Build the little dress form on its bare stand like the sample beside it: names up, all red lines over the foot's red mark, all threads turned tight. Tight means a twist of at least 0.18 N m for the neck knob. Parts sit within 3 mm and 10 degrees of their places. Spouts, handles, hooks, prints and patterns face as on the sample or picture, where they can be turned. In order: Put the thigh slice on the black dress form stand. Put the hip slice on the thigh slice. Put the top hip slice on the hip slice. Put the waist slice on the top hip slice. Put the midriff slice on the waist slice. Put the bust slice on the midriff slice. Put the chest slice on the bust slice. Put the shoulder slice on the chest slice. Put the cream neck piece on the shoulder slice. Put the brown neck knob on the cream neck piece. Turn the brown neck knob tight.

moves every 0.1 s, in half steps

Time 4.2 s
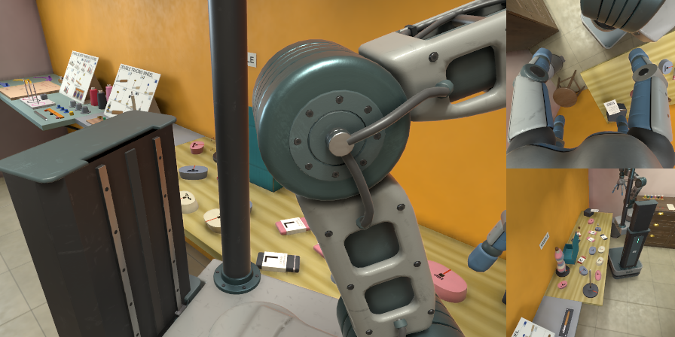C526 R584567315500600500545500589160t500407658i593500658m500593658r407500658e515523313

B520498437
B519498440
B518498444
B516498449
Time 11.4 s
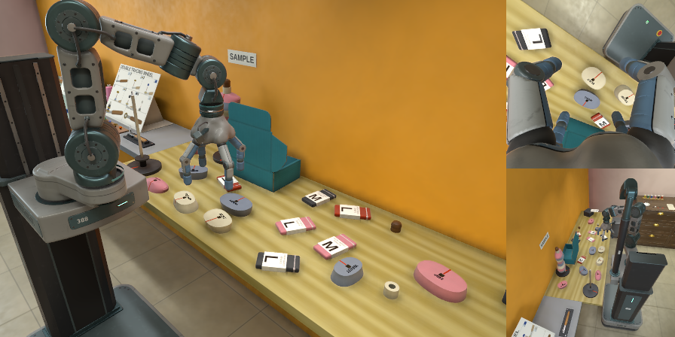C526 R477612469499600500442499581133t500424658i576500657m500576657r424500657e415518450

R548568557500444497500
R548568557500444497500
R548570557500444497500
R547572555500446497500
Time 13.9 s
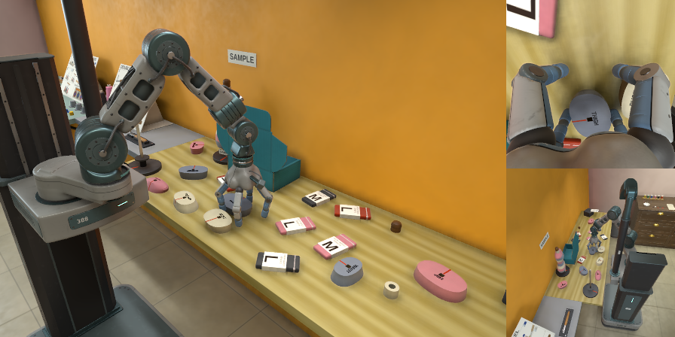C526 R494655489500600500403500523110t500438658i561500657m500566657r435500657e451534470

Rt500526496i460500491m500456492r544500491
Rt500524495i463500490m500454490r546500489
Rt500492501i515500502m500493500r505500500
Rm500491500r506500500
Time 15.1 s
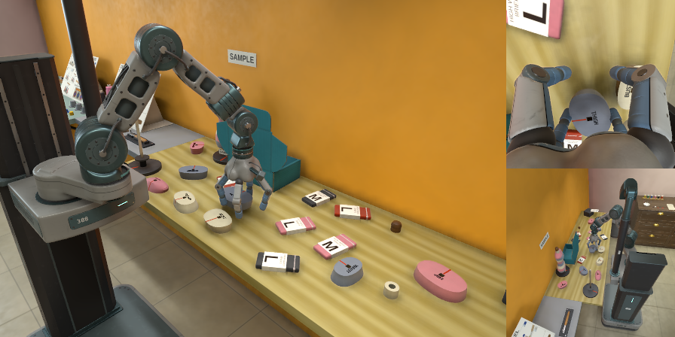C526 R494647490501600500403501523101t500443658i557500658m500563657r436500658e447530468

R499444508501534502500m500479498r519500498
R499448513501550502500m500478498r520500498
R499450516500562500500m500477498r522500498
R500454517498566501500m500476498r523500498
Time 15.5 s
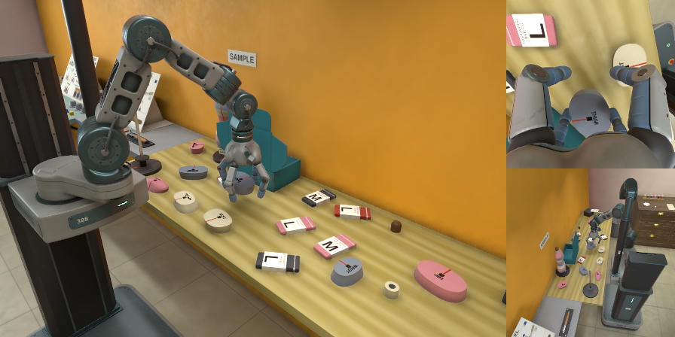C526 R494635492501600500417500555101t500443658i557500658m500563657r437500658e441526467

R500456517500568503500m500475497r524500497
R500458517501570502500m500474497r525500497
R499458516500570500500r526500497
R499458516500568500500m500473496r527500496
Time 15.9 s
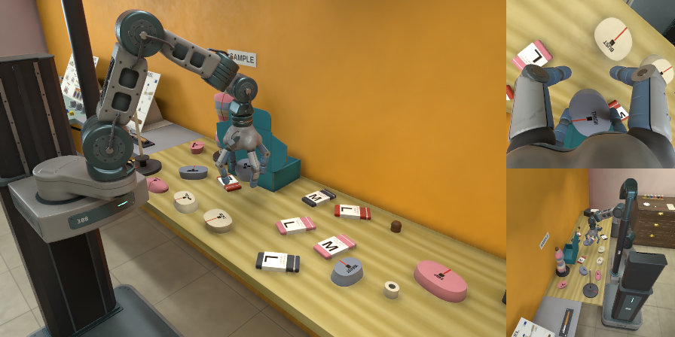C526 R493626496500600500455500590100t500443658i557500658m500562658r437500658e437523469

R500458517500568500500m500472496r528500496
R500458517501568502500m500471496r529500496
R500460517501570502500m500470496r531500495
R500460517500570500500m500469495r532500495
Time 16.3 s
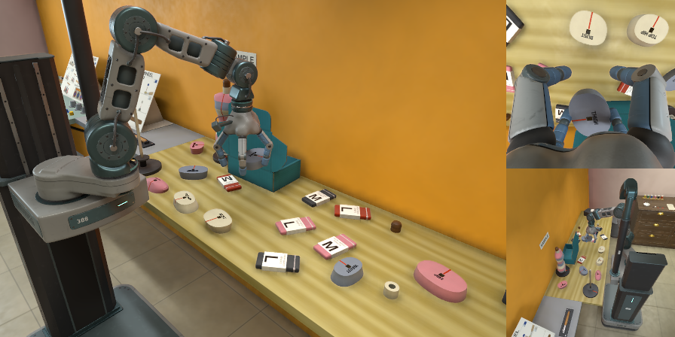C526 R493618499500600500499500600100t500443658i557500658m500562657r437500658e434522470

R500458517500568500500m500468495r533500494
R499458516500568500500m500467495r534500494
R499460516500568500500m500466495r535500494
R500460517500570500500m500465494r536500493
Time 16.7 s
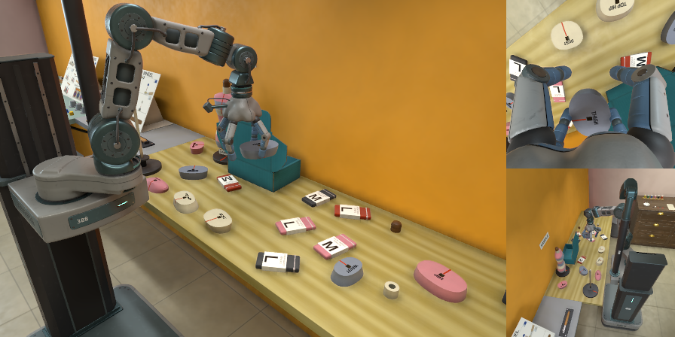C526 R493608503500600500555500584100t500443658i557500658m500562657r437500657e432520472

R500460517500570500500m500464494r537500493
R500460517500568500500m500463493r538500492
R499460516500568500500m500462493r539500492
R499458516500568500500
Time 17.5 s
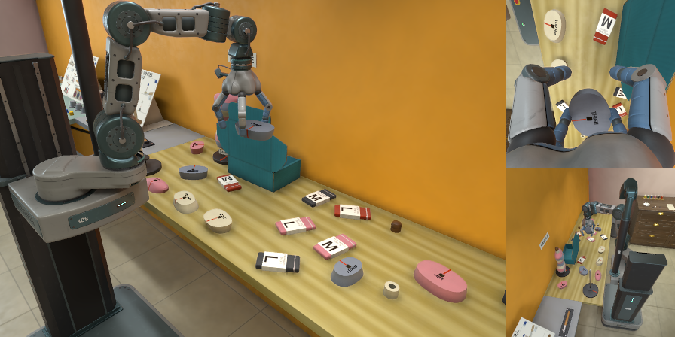C526 R493591510500600500600500498100t500443658i557500658m500562657r438500657e428519478

R500482507500530500500m500457491r544500490
R498490504500516500500m500456490r544500489
Rm500455490r545500489
R500498500m500455489r546500489
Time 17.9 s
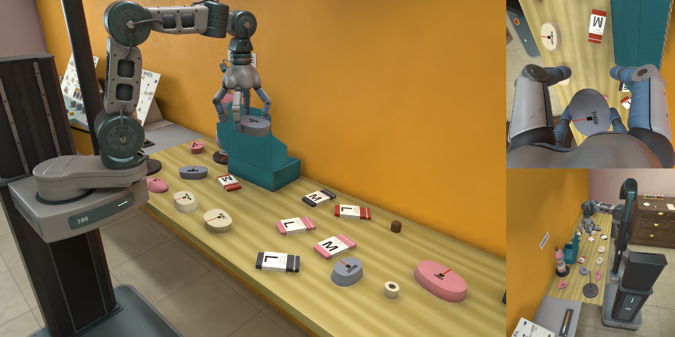C526 R493588511500600500599500484100t500443658i557500658m500562657r438500657e428519479

Rm500454489
Rm500453489r547500489
Rm500452488r547500488
Rr548500488 B497500500
B489500499
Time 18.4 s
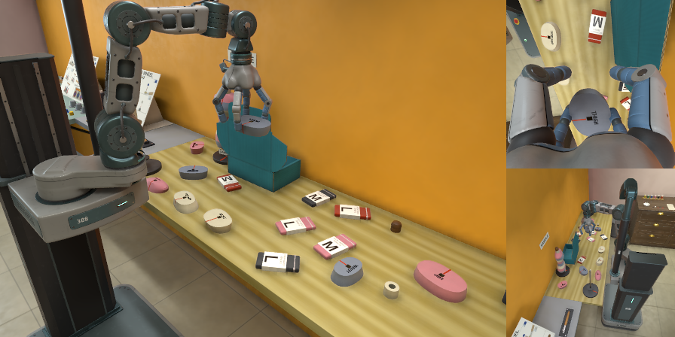C526 R493588511500600500599500484100t500443658i557500658m500562657r438500658e428519480

B479500498
B470500497
B462500496
B455500495
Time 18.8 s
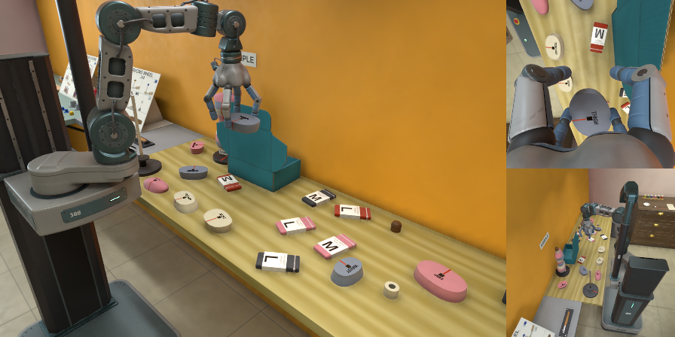C526 R484588519500600500599500483100t500443658i557500658m500562657r438500658e419519488

B448500494
B442500493
B438501493
B435501492
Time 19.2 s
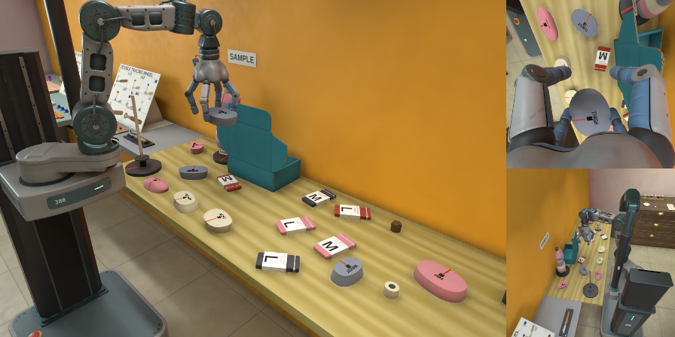C526 R466588534500600500598500481100t500443658i557500658m500562657r438500658e401519505

B433501494
B434500495
B435500495
B438500493
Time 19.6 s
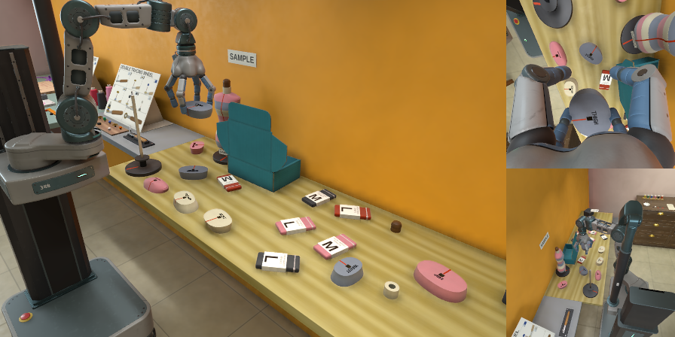C526 R446588554500600500598500479100t500443658i557500658m500562657r438500658e380519525

B442501492
B448501494
B454500496
B462500498
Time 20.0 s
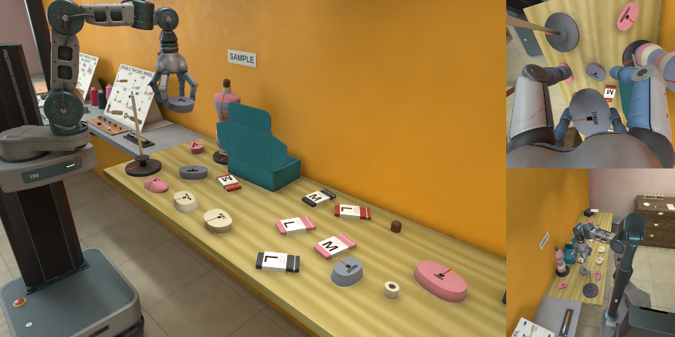C526 R430588568500600500597500477100t500443658i557500658m500562657r438500658e364519541

B470500497
B479500497
B489500499
hold
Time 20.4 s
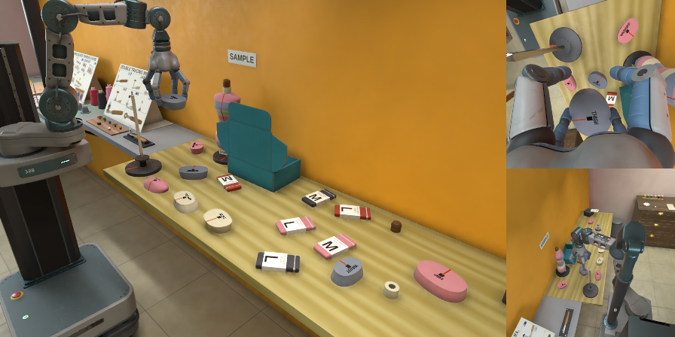C526 R424588575500600500597500477100t500443658i557500658m500562657r438500658e357519548

hold
hold
hold
hold
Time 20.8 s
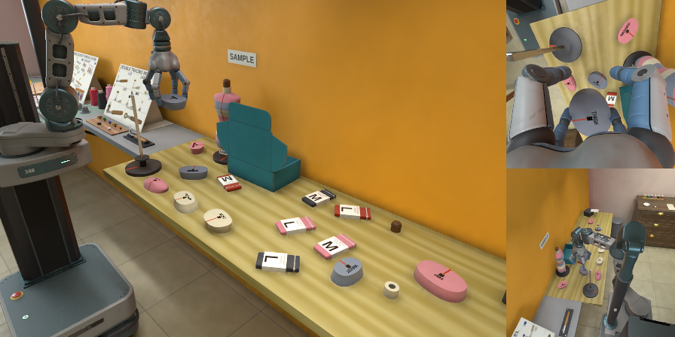C526 R424588575500600500597500477100t500443658i557500658m500562657r438500658e357519548

hold
hold
R490492490
R478482476
R460468458
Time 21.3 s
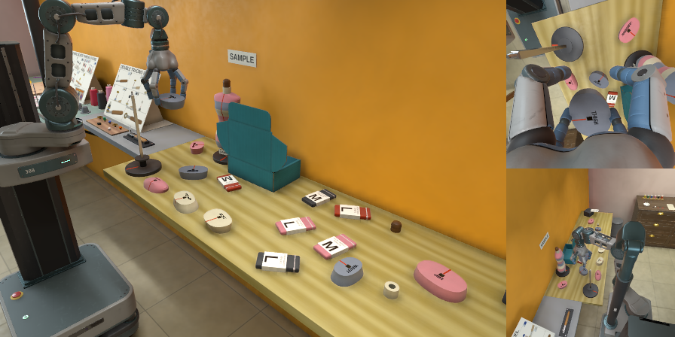C526 R423587573500600500597500477100t500443658i557500658m500562657r438500658e354519546

R446460448
R433458455500504500500
R425462470500512500500
R423472496498520501500
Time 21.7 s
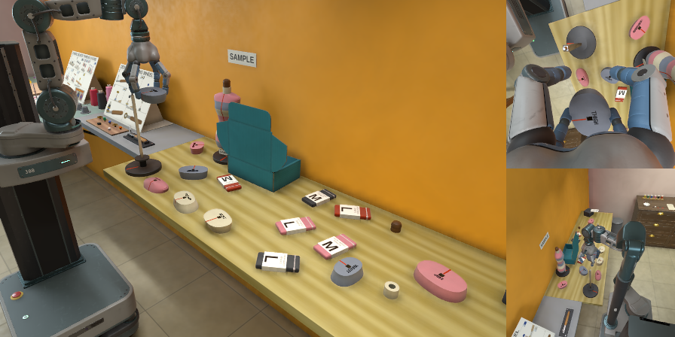C526 R410579564501600500597499474100t500443658i557500658m500562657r438500658e340518538

R430482518500524503500
R448490527500522503500
R466496522500516503500
R482498513500508500500
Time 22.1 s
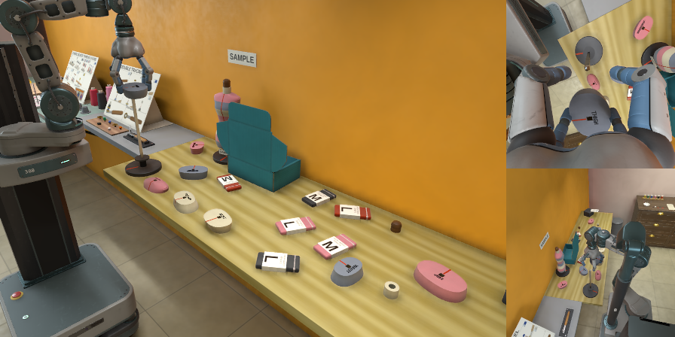C526 R397576567500600500591500458100t500443658i557500658m500562657r438500658e331519537

R492498506500504500500
hold
hold
R500500500
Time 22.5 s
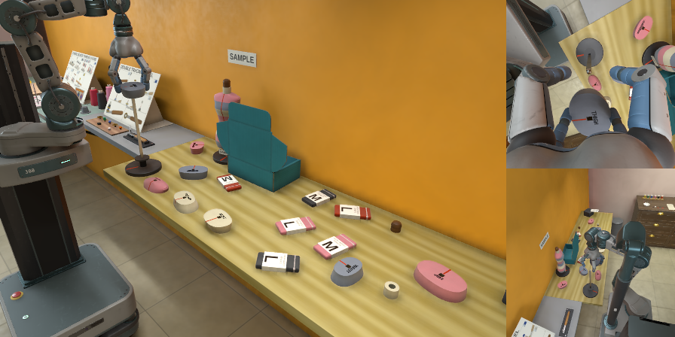C526 R396575568500600500590500457100t500443658i557500658m500562657r438500658e331519537

hold
hold
R494500522
R484500543
R479502557
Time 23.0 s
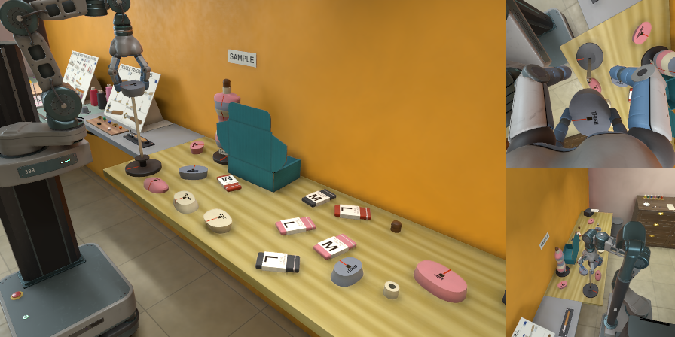C526 R393575574500600500590500457100t500443658i557500658m500562657r438500658e331519538

R478502558
R480500554
R482502547e497500524
R487504534500498500500e490500527
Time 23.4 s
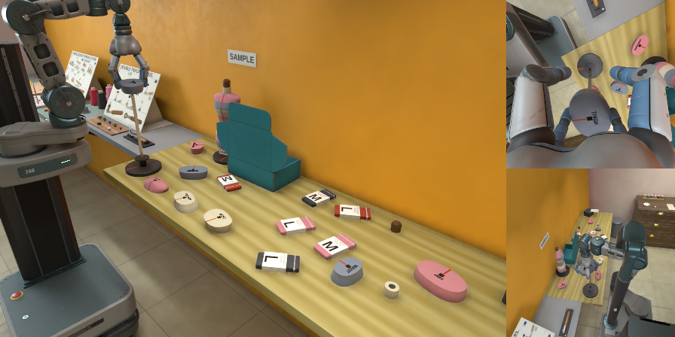C526 R390576584500600500590500457100t500443658i557500658m500562657r438500658e332519542

R492504520e487502524
R496506508e490502514
R498512501
R500516500
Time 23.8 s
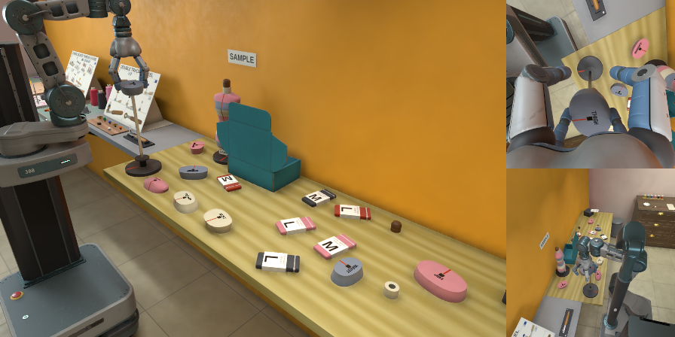C526 R388578587500600500590500457100t500443658i557500658m500562657r438500658e330519546

R500518497
R500520497
R500518500
hold
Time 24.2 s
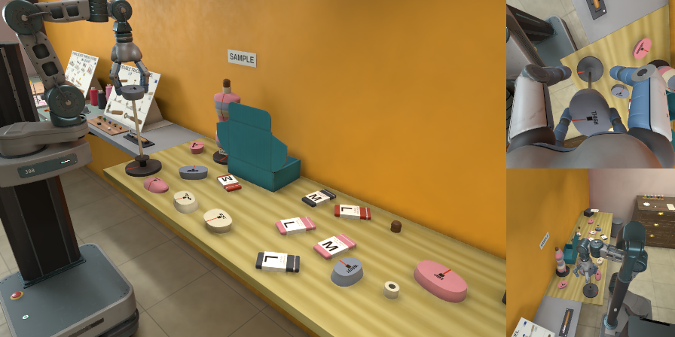C526 R389582587500600500590500457100t500443658i557500658m500562657r438500658e329519545

hold
hold
hold
R500510500
R500520500
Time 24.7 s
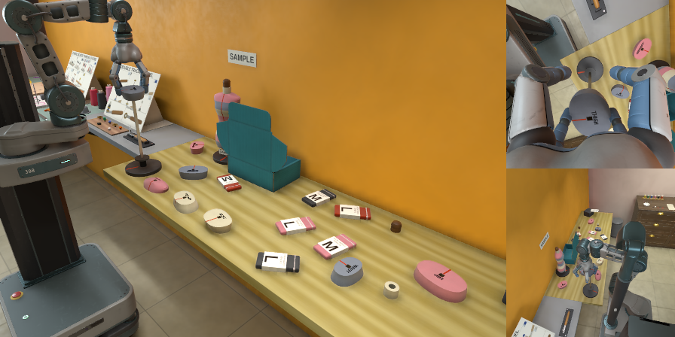C526 R389583587500600500590500457100t500443658i557500658m500562657r438500658e329519546

R498532501497500500500
R500542503493500497500
R500552503490500497500
R498560501489500495500
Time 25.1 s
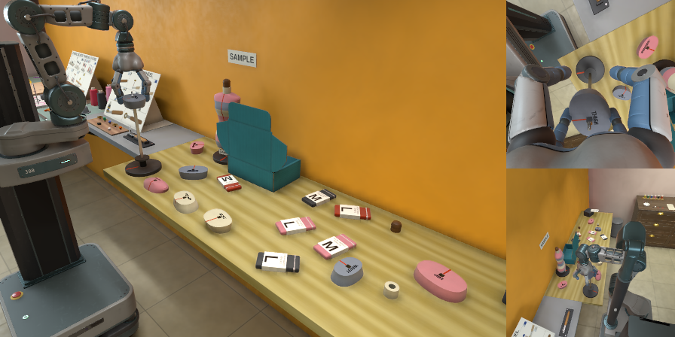C526 R389591587501600497590498457100t500443658i557500658m500562657r438500658e331519547

R498572501489500495500
R498580501489500495500
R500588503492500496500
R498592501
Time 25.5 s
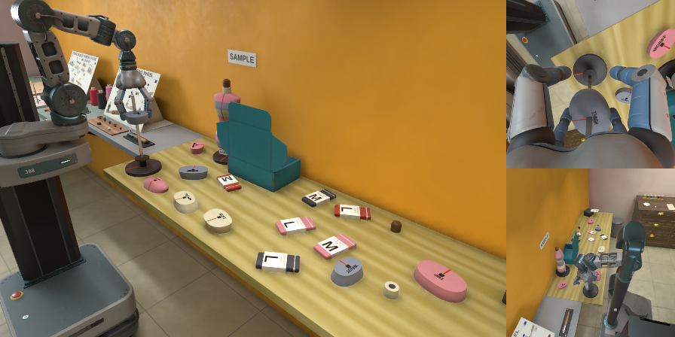C526 R389610587504599488590491458100t500443658i557500658m500562657r438500658e335518552

R498594501
R498594501
R498588501
R498580501
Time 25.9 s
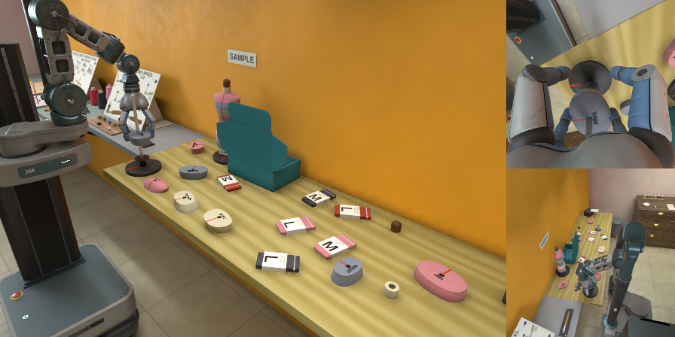C526 R389630587504599488590491458100t500443658i557500658m500562657r438500658e344518560

R498566501
R498554501
R498538501
R498524501
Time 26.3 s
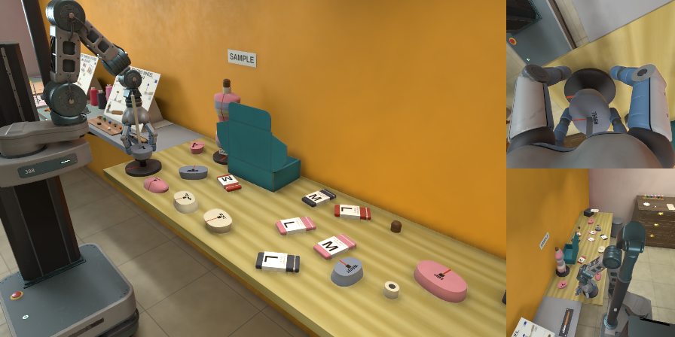C526 R388642587504599488590491458100t500443658i557500658m500562657r438500658e352519568

R500512500
R501508502t500492500i508500500m500458492r541500492
Rt500480500i520500500m500470498r530500498
R498502501t500481500i520500500m500474500r526500500
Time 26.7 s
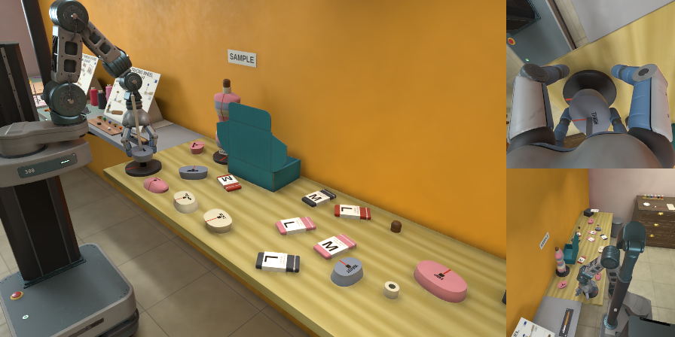C526 R389644587504599488590491458108t500435658i563500658m500562658r438500658e353520569

Rm500476500r524500500
Rm500479500r521500500
Rm500482501r518500501
Rm500484501r515500501
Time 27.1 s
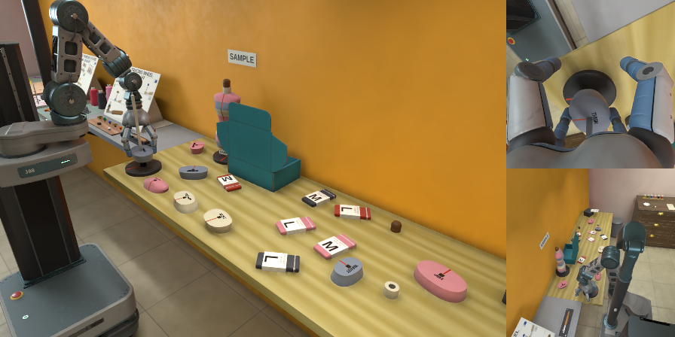C526 R388643587505599488590491458121t500423658i577500658m500563660r437500659e353520569

R500502500m500487501r513500501
Rm500490500r510500500
Rm500493500r508500500
Rm500495500r505500500
Rm500498500r503500500
Rm500500499r500500499
R499500498m500502499r498500499
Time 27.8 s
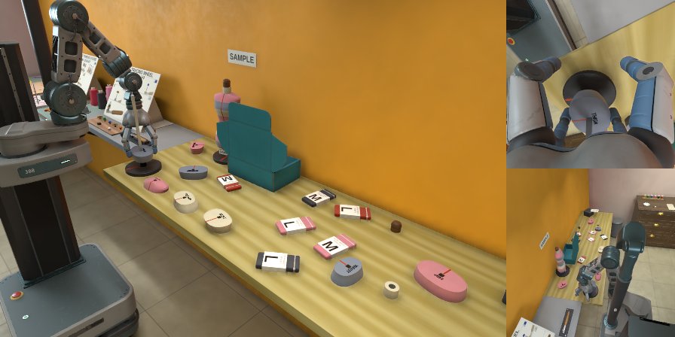C526 R389644587505599488590491458123t500423658i577500658m500565660r435500660e353520569

R498488504501500502500m500504499r496500499
R495474511503500500500m500506499r494500499
R494458519507500503500m500508499r493500499
R494448526511502505500t500501500i499500500m500507499r494500499
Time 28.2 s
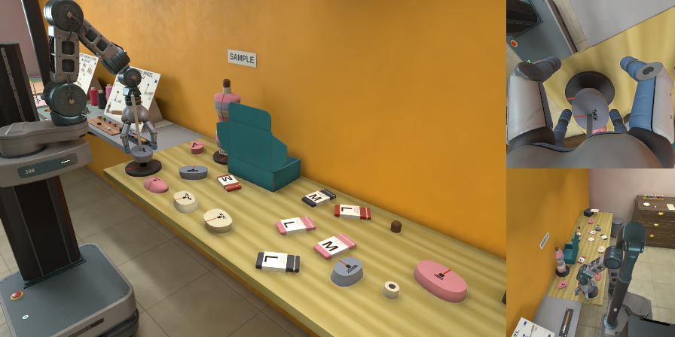C526 R387639590503599491590493458128t500423658i577500658m500570659r429500659e349519566

R510454535513504505500m500505499r495500499
R529468543512508503500m500503499
R554482552510510503500
R575490550504510502500
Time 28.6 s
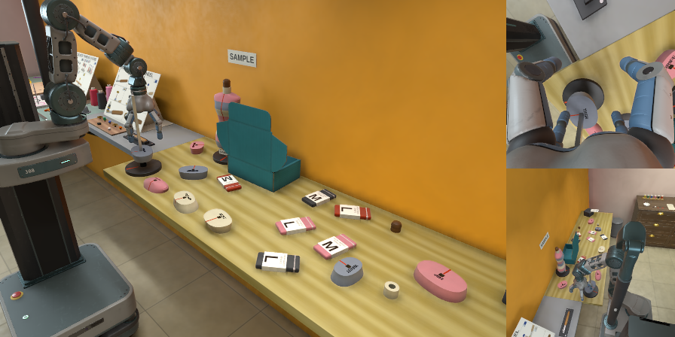C526 R393631599500600499588499453133t500424658i577500658m500575658r425500658e350519565

R586498524r499500500
R587502491502498499500
R584506449502492499500
R582508419502490499500
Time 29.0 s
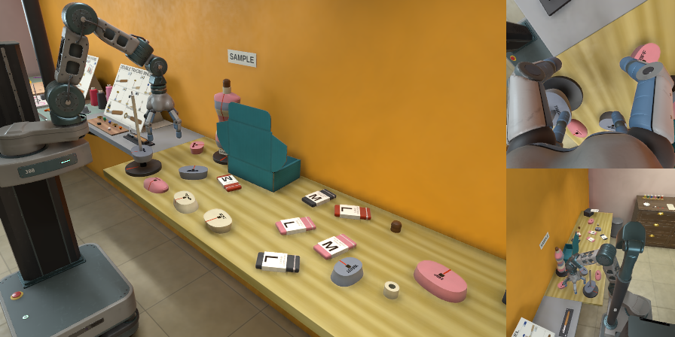C526 R412631598500600499588500453133t500424658i577500658m500576658r424500658e363523568

R575512399502488499500
R565514392502486499500
R556514396499486498500
R546514410499488498500
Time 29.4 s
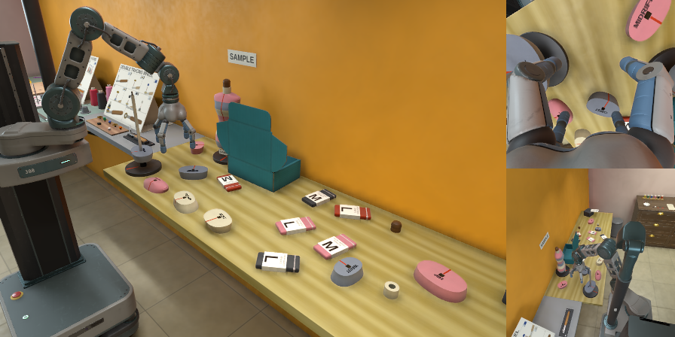C526 R427634576500600500593500462133t500424658i577500658m500576658r424500658e372525557

R534512434500492500500
R522508455500494500500
R508504477
hold
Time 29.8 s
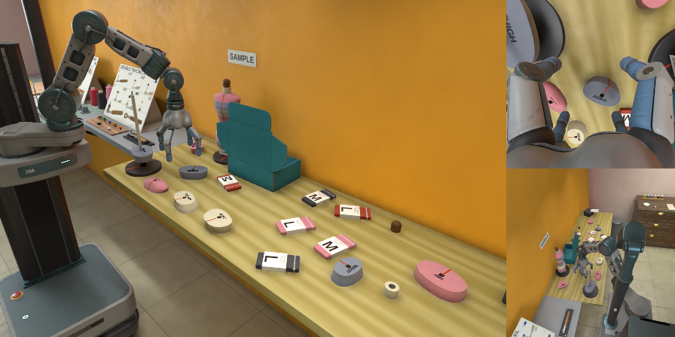C526 R432636566499600500594501467133t500424658i577500658m500576658r424500658e377527552

hold
hold
hold
B503500500
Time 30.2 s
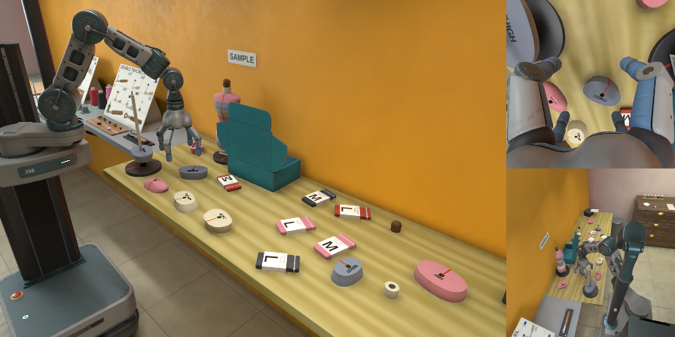C526 R432636566500600500594500467133t500424658i577500658m500576658r424500658e376527552

B507500500
R502500499 B513500501
B518500501
B523500501
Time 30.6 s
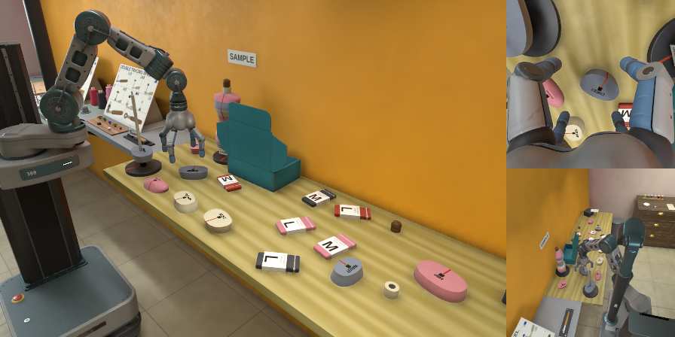C526 R436636561500600500594500467133t500424658i577500658m500576658r424500658e380527548

B528500502
B533500502
B537500503
B541500503
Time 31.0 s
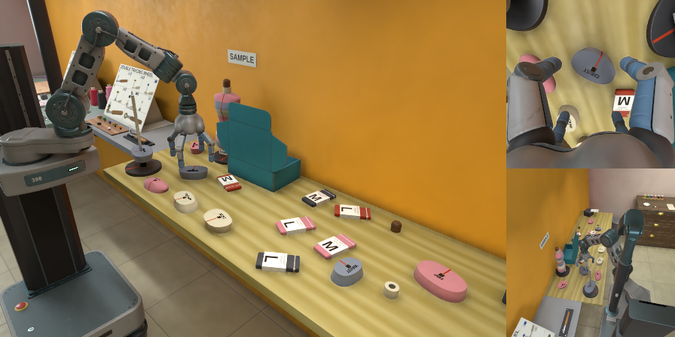C526 R447636550500600500595500468133t500424658i577500658m500576658r424500658e390527538

B546500503
B550500503
B553500503
B557500503
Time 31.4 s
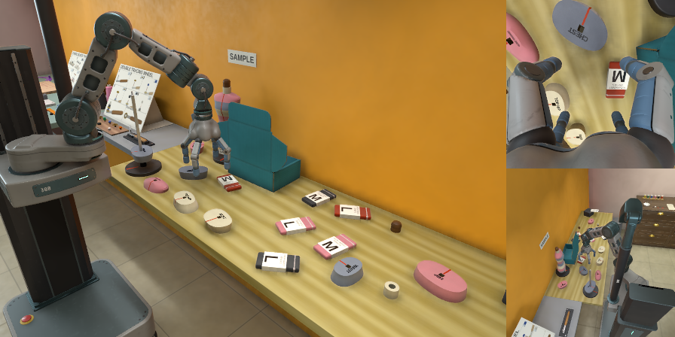C526 R462636535500600500595500468133t500424658i577500658m500576658r424500658e405527522

B560500504
B563500504
B565500504
B567500504
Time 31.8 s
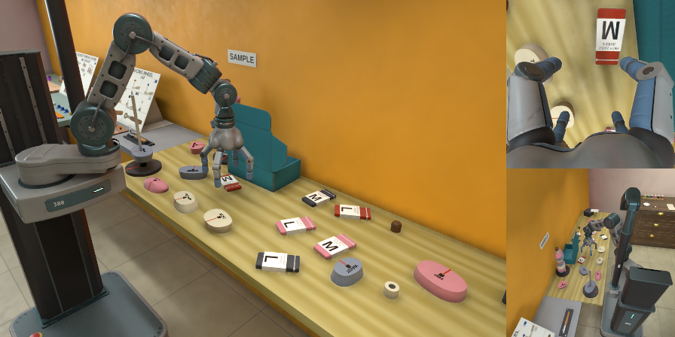C526 R482636515500600500595500469133t500424658i577500658m500576658r424500658e424527502

B569501504
B570501504
B571500503
B572500502
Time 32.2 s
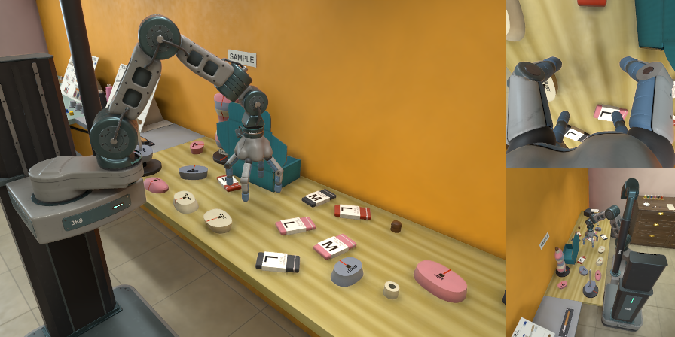C526 R501636497500600500596500470133t500424658i577500658m500576658r424500658e446527481

B572500504
B571501505
B571501504
B570500503
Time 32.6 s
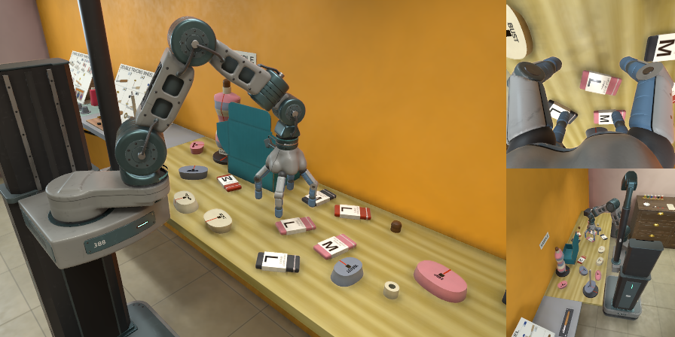C526 R523636476500600500596500472133t500424658i577500658m500576658r424500658e468527459

B569500502
B567500503
B565500504
B562500504
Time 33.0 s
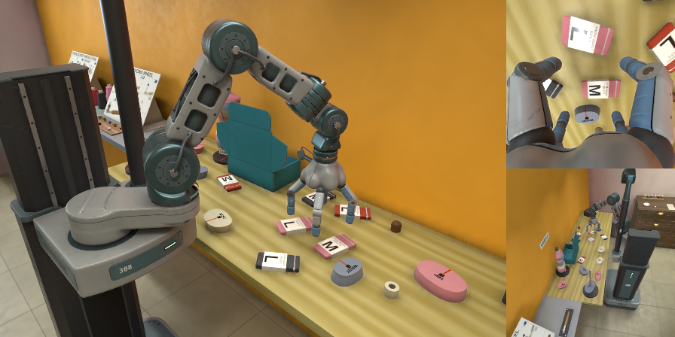C526 R547636453500600500596500473133t500424658i577500658m500576658r424500658e490527438

B560500504
B557500504
B554500503
B550500503
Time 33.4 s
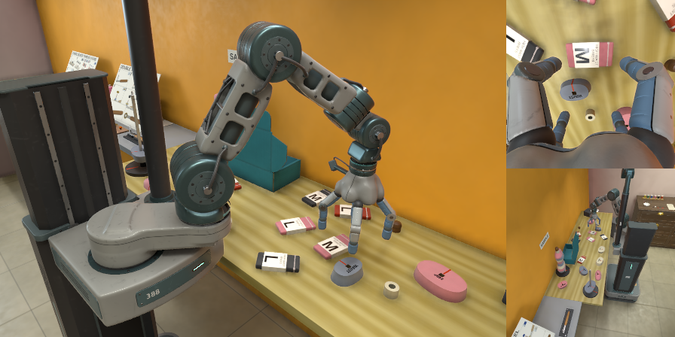C526 R563636439500600500596500474133t500424658i577500658m500576658r424500658e509527421

B546500503
B541500503
B537500502
B533500502
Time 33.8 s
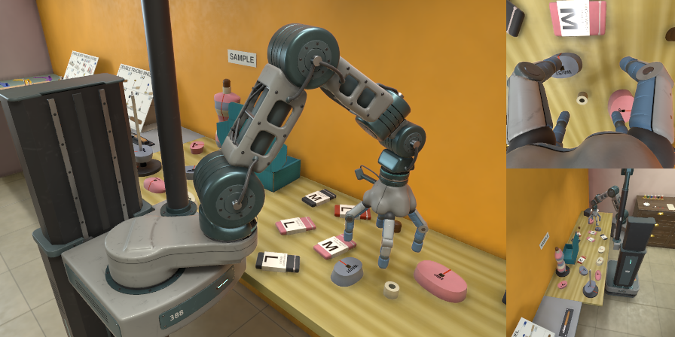C526 R578636425500600500597500474133t500424658i577500658m500576658r424500658e522527408

B528500502
B523500501
B518500501
B513500501
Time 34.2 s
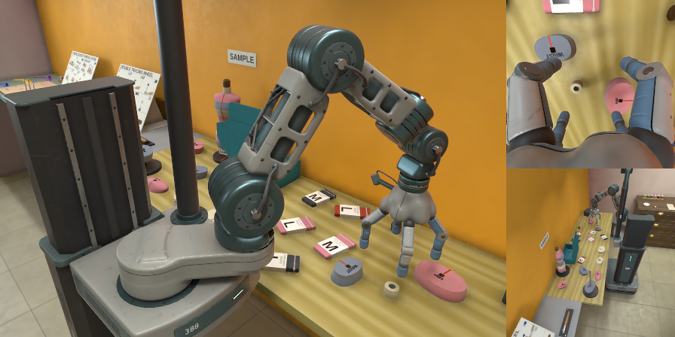C526 R585636419500600500597500475133t500424658i577500658m500576658r424500658e530527401

B507500500
hold
hold
hold
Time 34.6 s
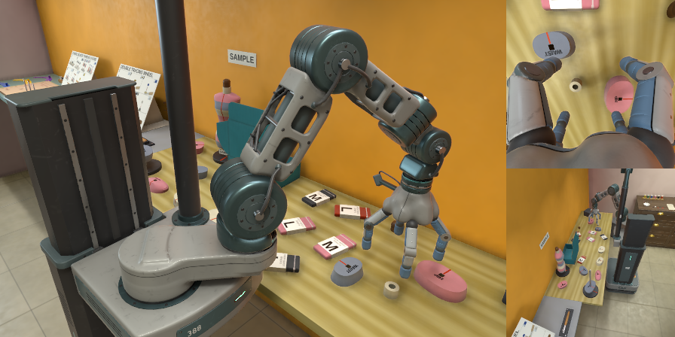C526 R586636419500600500597500475133t500424658i577500658m500576658r424500658e532527400

hold
R515500507
R534502517
R555506529500498500500
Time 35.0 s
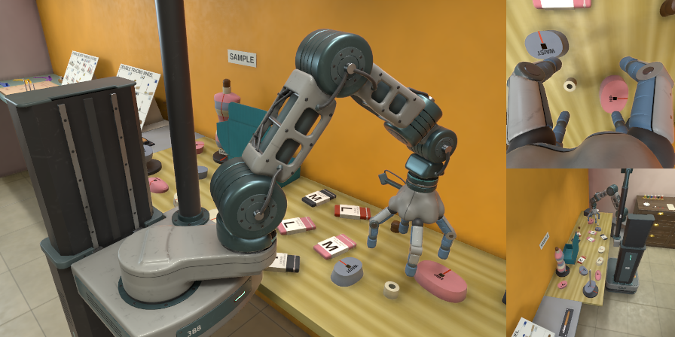C526 R589636420500600500597500475133t500424658i577500658m500576658r424500658e534529402

R570510536
R564520531500498500500
R549530524
R528534515500498497500
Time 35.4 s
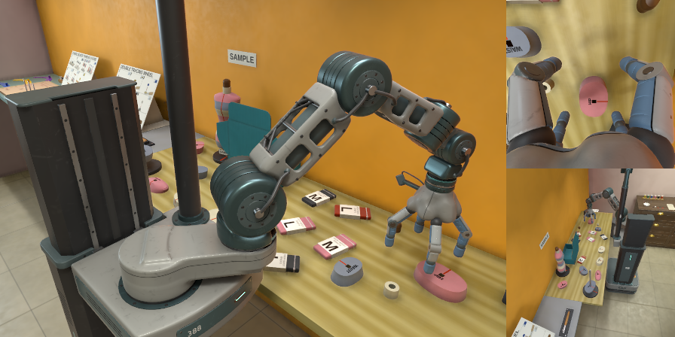C526 R602640427499600500597501476133t500424658i577500658m500576658r424500658e544538407

R512534506
R504522502
R500508500
hold
